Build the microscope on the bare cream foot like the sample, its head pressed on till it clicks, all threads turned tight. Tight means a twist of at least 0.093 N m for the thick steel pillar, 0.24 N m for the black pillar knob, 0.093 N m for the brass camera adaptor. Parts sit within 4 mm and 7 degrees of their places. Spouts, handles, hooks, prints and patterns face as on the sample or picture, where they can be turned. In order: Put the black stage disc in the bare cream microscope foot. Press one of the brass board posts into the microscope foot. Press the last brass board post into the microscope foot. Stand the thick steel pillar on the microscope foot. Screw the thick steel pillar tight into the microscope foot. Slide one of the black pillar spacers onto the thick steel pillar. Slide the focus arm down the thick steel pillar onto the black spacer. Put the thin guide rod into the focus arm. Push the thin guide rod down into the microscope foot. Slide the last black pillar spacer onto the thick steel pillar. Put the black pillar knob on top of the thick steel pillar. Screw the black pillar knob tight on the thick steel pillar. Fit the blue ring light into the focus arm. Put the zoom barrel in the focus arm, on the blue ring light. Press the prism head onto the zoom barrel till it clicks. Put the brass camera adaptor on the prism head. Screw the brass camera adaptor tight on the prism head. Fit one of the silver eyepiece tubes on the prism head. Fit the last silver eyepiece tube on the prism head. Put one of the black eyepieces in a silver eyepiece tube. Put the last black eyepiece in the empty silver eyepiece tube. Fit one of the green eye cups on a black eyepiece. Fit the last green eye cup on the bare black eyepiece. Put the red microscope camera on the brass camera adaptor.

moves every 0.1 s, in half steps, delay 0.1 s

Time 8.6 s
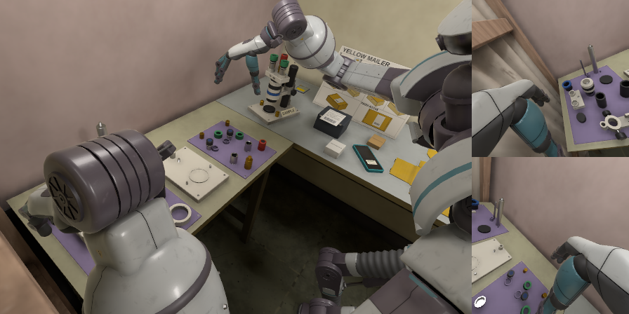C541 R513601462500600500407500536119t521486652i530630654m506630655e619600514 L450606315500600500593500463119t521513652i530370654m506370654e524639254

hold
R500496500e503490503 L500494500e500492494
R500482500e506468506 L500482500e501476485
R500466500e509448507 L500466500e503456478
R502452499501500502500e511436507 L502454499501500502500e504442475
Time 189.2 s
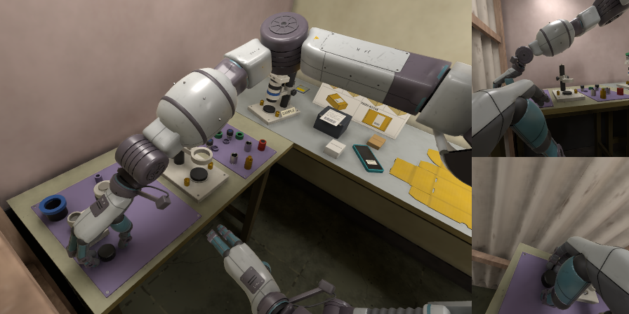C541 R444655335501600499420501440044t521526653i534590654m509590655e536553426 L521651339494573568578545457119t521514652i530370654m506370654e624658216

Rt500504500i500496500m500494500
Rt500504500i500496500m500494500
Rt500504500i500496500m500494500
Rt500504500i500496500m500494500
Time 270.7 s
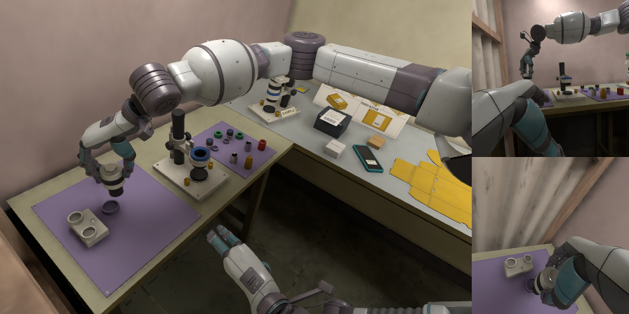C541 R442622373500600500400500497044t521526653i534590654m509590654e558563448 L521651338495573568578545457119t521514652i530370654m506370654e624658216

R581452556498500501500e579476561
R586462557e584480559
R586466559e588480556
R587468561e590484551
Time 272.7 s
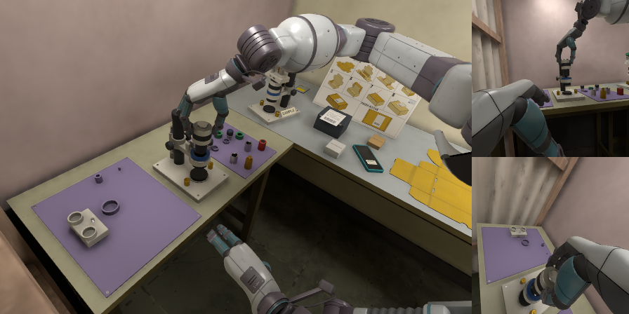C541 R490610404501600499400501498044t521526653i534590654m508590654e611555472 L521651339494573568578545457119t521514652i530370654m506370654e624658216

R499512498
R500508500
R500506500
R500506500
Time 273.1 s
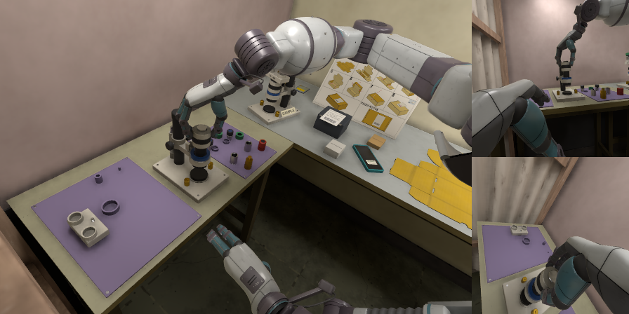C541 R490612404501600499400501498044t521526653i534590654m508590654e610556472 L521651339494573568578545457119t521514652i530370654m506370654e624658216

hold
hold
hold
R500502500
R500510500
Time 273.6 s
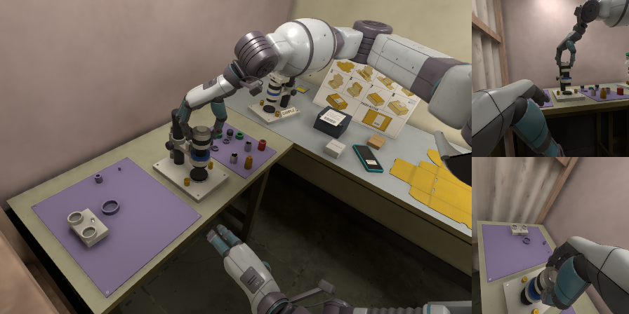C541 R490613404501600499400501498044t521526653i534590654m508590654e611557472 L521651339494573568578545457119t521514652i530370654m506370654e624658216

R500522500
R502530499
R502532499
R500526500
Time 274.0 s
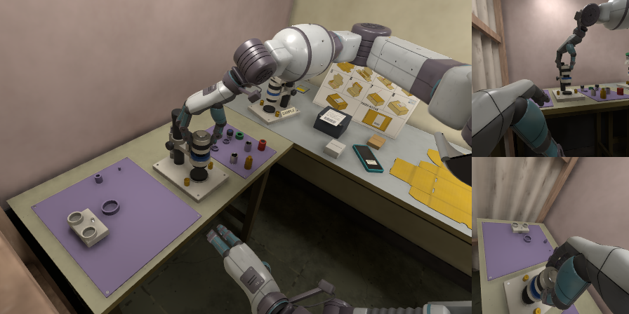C541 R490619404501600499400501498044t521526653i534590654m508590654e611559471 L521651339495573568578545457119t521514652i530370654m506370654e624658216

R500518500
R499510498
hold
hold
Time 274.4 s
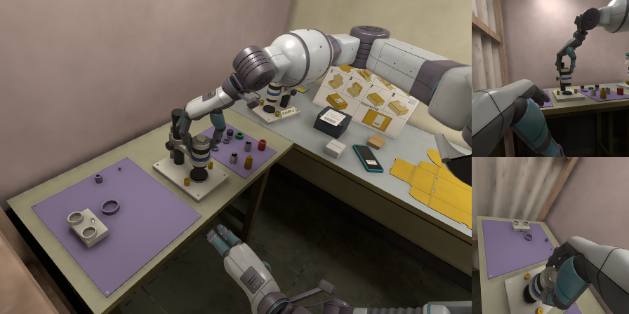C541 R490621404501600499400501498044t521526653i534590654m508590654e610560471 L521651339494573568578545457119t521514652i530370654m506370654e624658216

hold
Rt501512498i499494499m500494498
Rt499500500i500499500m500499500
R500502500500502500500t500499500i500501500m500501500
hold
Rt501500500i500501500m500501500
R501500502500502500500i500502500m500501500
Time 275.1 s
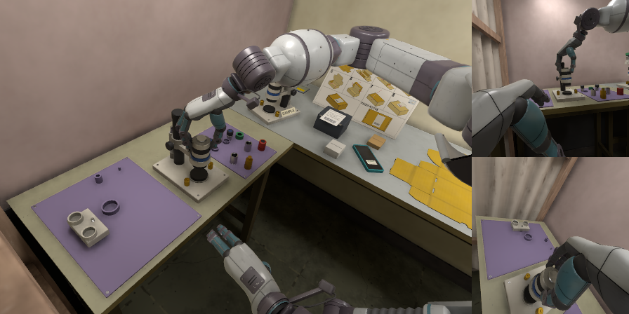C541 R490621404501600499400501499048t521523653i534592654m508592655e610560471 L521651339494573568578545457119t521514652i530370654m506370654e624658216

R500492500t500496500i500506500m500505500
R500484500500500500500t500492500i500509500m500509500e498486501
R500472500502498499500i500506500m500507500
R500462500t500496500
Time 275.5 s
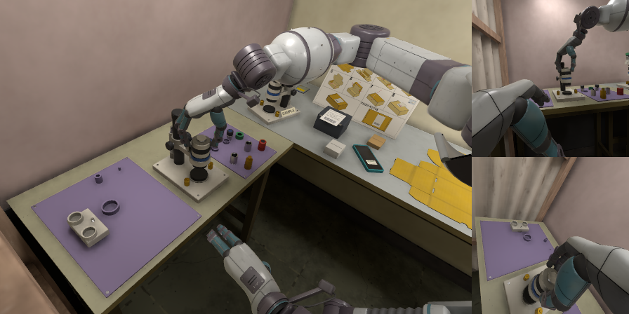C541 R490618404501600500400501499062t521517653i534599654m509600655e610558471 L521651339495573568578545457119t521514652i530370654m506370654e624658216

R500458500500498500500
R500466500
R500476500
R500484500500498500500
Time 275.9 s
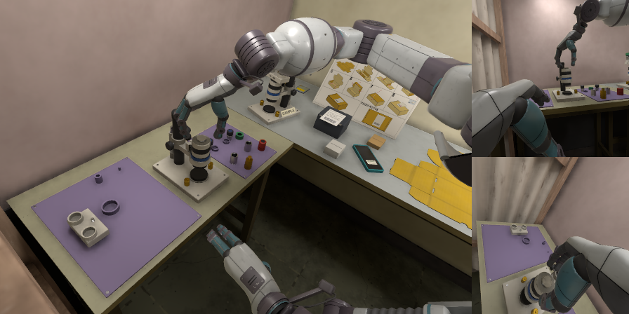C541 R490611404501600500400501499063t521516653i534600654m509600655e610556472 L521651339494573568578545457119t521514652i530370654m506370654e624658216

hold
hold
hold
R496490495500502500500t500497500i500503500m501502500
R488480489500504500500t500494500i500507500m501506500
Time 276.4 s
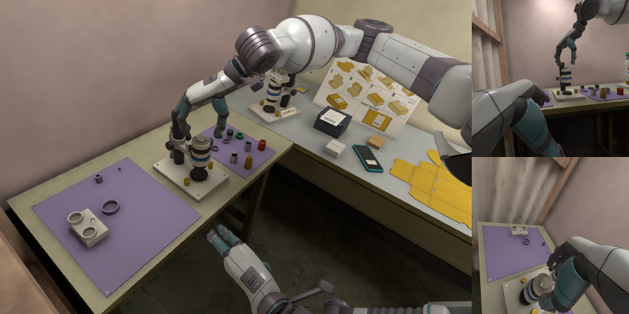C541 R490610404501600500400501498063t521516653i534600654m509600655e610555472 L521651339494573568578545457119t521514652i530370654m506370654e624658216

R472484474500508500500t500491500i500510500m500509500
R456498460500510500500t500489500i500511500m500511500e435496483
R441516447500514500500t500488500i500511500m500511500e409504470
R430528440500520500500t500488500i500511500m500511500e398512464
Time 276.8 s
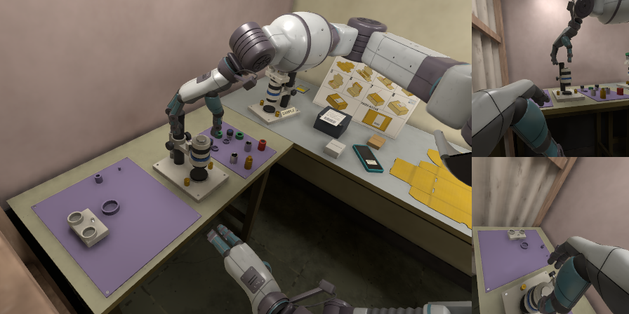C541 R483608398501600499400501504084t521506653i534611655m509611655e597555469 L521651339494573568578545457119t521514652i530370654m506370654e624658216

R427538432500524500500t500488500i500511500m500511500e388522452
R427540432501526502500m500508500e393524449
R427540432501526502500e391528438
R426540433503528501500e394526433
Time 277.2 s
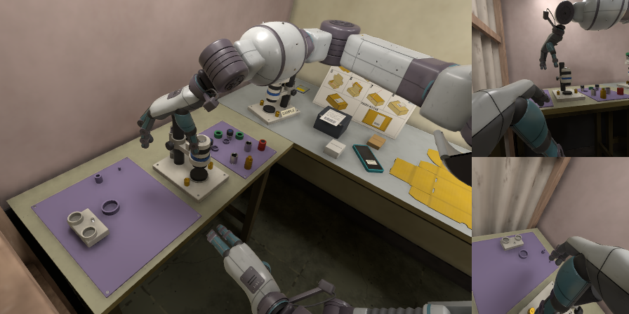C541 R468616385501600499402502521110t521492653i534624655m509623655e574560459 L521651339494573568578545457119t521514652i530370654m506370654e624658216

R425540431503530501500e396524426
R425540431501530502500e400524421
R427540430501528502500e407526416
R427540432501526502500e411526410
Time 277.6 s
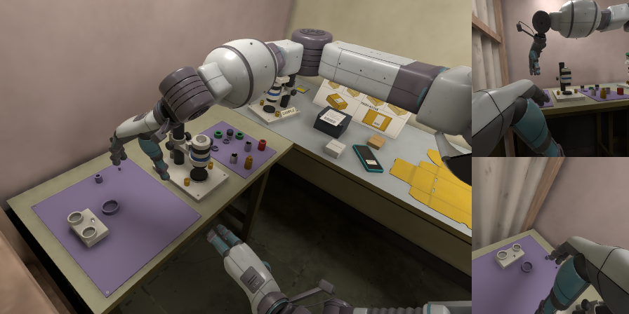C541 R450625370501600499410502544111t521492653i534624655m509624655e553565443 L521651339494573568578545457119t521514652i530370654m506370654e624658216

R426538433501526502500e419526408
R428542434503524501500e424526404
R434538438503518501500e437524410
R441536447501514502500e449520420
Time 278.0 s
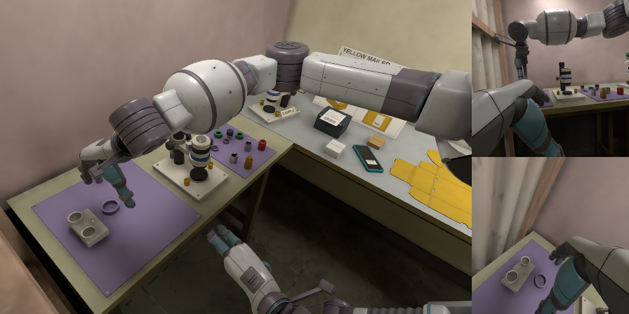C541 R436632358502600500418501557111t521492653i534624655m509624655e536570424 L521651339494573568578545457119t521514652i530370654m506370654e624658217

R454534459501510502500
R467534471501506502500
R481530483
R491524493
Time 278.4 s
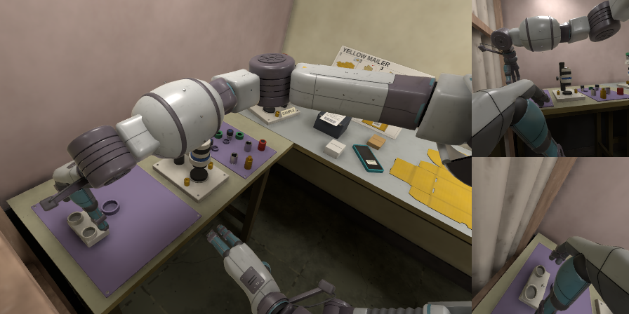C541 R427639350501600500422501562111t521492653i534624655m509624655e530574414 L521651338494573568578545457119t521514652i530370654m506370654e624658216

hold
R498504501
hold
hold
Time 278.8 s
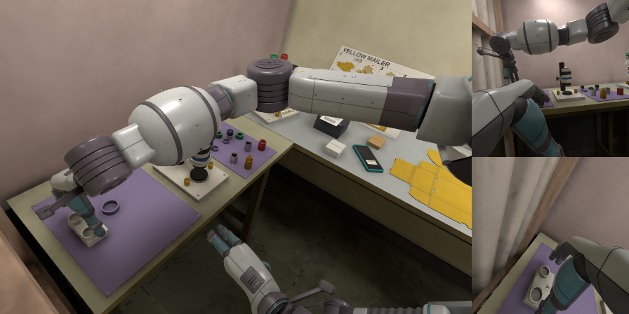C541 R426641350501600500422500562111t521492653i534624655m509624655e530575413 L521651339494573568578545457119t521514652i530370654m506370654e624658216

R502510499
R500520500
R500530500
R500534500e501512496
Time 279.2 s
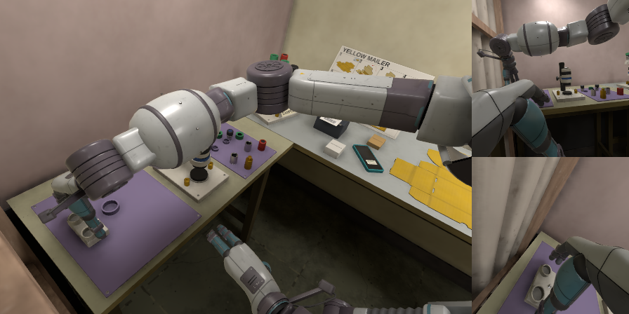C541 R426646349501600500421501562111t521492653i534624655m509624655e530577413 L521651339494573568578545457119t521514652i530370654m506370654e624658216

R500536500
R498530501
R500522500
R502512499
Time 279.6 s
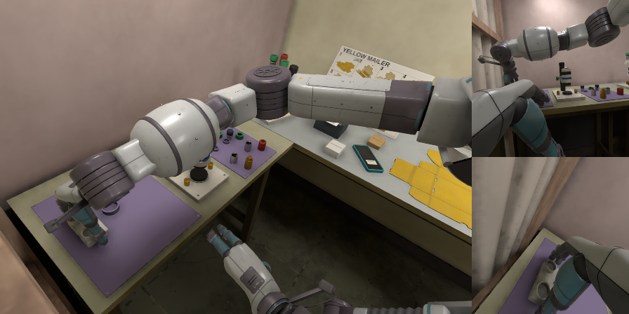C541 R426652350501600500421500562111t521492653i534624655m509624655e531580412 L521651339494573568578545457119t521514652i530370654m506370654e624658216

R502506499
R500502500
hold
hold
Rt500501500i500498500m500499500
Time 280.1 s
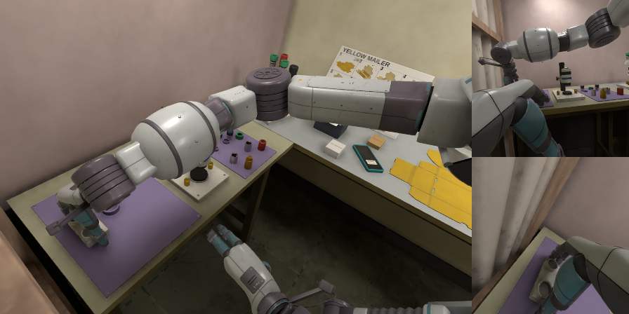C541 R426652350501600500421500562110t521492653i534622655m509623655e531580412 L521651339494573568578545457119t521514652i530370654m506370654e624658216

Rt500505500i500495500m500496500
Ri500495500
Rt500504500i500495500m500496500
Rt500504500i500495500m500496500
Rt500504500i500495500m500496500
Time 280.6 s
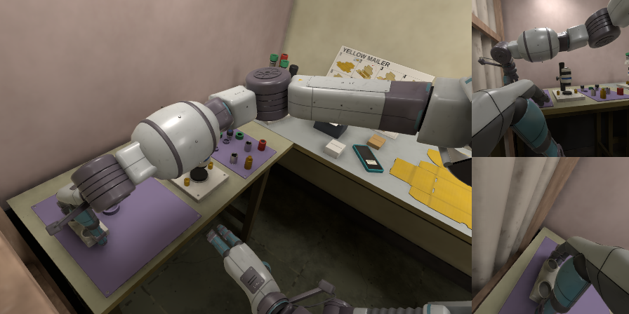C541 R426652350501600500421500562099t521498653i534617655m509619655e531580412 L521651339494573568578545457119t521514652i530370654m506370654e624658216

Rt500504500i500495500m500496500
Rt500504500i500495500m500495500
Rt500499500i499500500m500495500
Rm500495500
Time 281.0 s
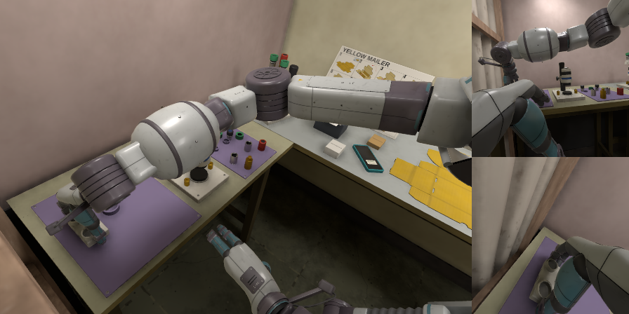C541 R426652350501600500422500562092t521500653i534613654m509613655e531580412 L521651339494573568578545457119t521514652i530370654m506370654e624658216

Rt500501500i500499500m500500499
Rt501516501i500491501m500494500
Rt501530500i500484501m500488499
Rt502540498i499480500m500481498
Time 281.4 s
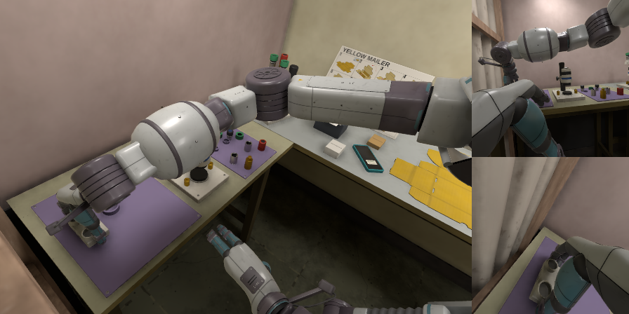C541 R426652349501600500421500562089t521502654i534612655m509612655e531580412 L521651339494573568578545457119t521514652i530370654m506370654e624658216

R500498500
R500486500500498500500t502538497i498480499
R500470500500496500500
R503446503500488500500e504466522
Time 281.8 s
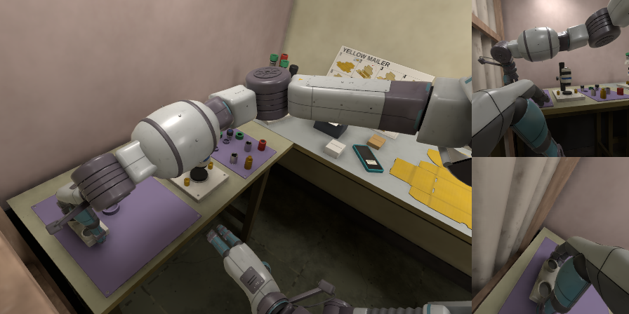C541 R426649349501600500421500561088t521503654i534611655m509612655e531579412 L521651339495573568578545457119t521514652i530370654m506370654e624658216

R506428506500476500500e509454537
R514412514500468500500e521452554
R522412520500462500500e531452563
R529414528500460500500e540452571
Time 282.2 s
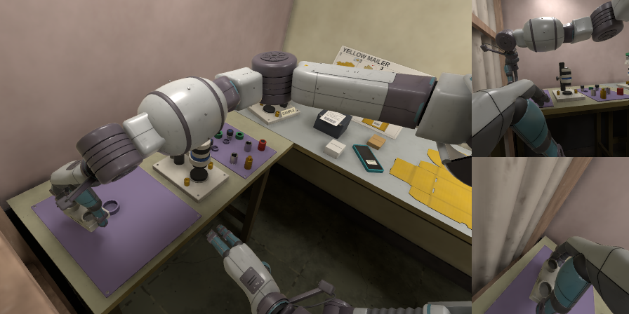C541 R430631352500600501408500539088t521503654i534611655m509612655e535569422 L521651339495573568578545457119t521514652i530370654m506370654e624658216

R538426535498460501500e547458575
R546438541497460499500e554466576
R550446546497460499500e561470576
R553456549499460498500
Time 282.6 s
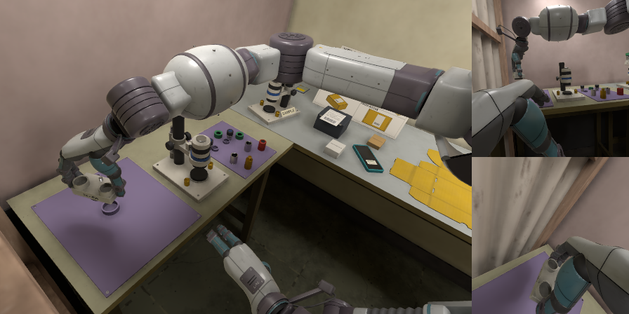C541 R438620359500600500401500515088t521503654i534611655m509612655e546562437 L521651339495573568578545457119t521514652i530370654m506370654e624658216

R555462553500460500500
R555470553498460501500
R557476554497460499500e575486563
R560480555499460498500e576482558
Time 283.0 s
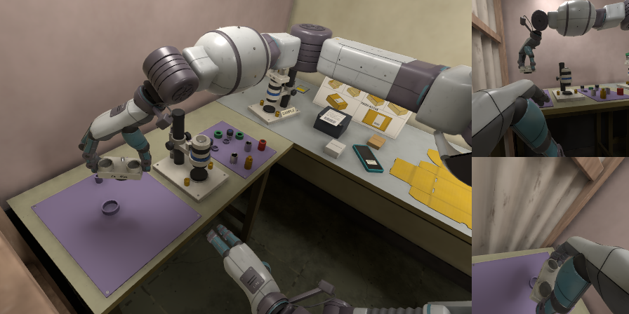C541 R451613371499600500402499482088t521503654i534611655m509612655e562559451 L521651339495573568578545457119t521514652i530370654m506370654e624658216

R558480556499460498500
R560482555499460498500
R560482557499462498500
R560482557499462498500
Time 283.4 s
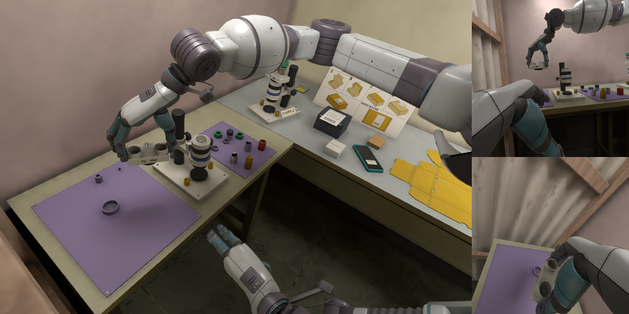C541 R463610381499600500409500458088t521503654i534611655m509612655e578557461 L521651339495573568578545457119t521514652i530370654m506370654e624658216

R561480559497460499500
R564482560499460496500e568496531
R567482563499460496500t503538497e567496527
R567480563499462498500e564496524
